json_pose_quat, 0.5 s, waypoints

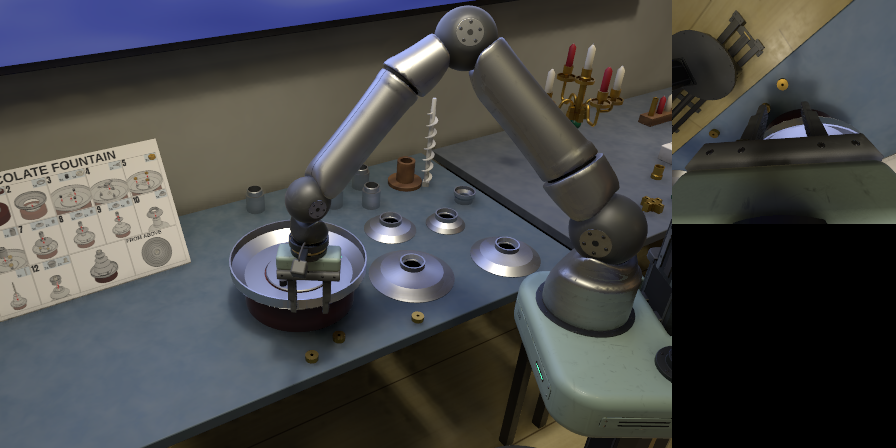R 525 -38 135, 0 2 -100, 100 -4 0, 48. Base. Camera 476 828 874, 0 -84 -54, -100 -1 1
{"arm": {"position": [0.525, -0.038, 0.135], "rotation": [0.007, -0.722, -0.692, -0.007], "gripper": 0.048}, "base": [0.000, 0.000, 0.000]}

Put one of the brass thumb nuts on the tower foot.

{"arm": {"position": [0.523, -0.030, 0.033], "rotation": [0.000, -0.670, -0.742, -0.001]}}
